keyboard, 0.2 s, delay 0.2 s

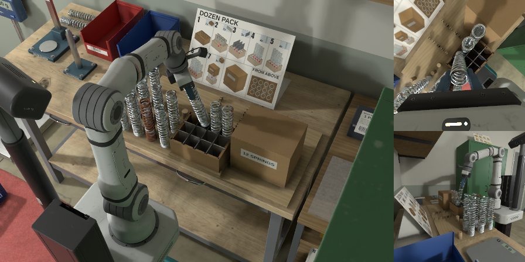R -71 1019 1021, 23 97 7, 28 0 -96, 39. Base. Camera 1300, -4 77 64, 100 5 0

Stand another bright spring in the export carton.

> d1 w1 k1 j1 x8
